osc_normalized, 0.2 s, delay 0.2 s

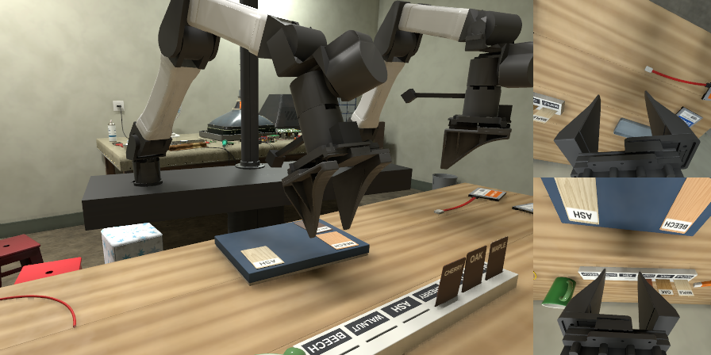R 533 -98 87, 45 5 -89, -8 100 2, 55. L 418 255 136, -2 -1 -100, -58 81 1, 75. Camera 907 -347 254, -90 38 -22, 39 92 0

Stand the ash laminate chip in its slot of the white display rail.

[-0.090, -0.124, -0.063, -0.012, 0.212, -0.012, -0.45, 0.000, 0.000, 0.000, 0.000, 0.000, 0.000, -1.00]
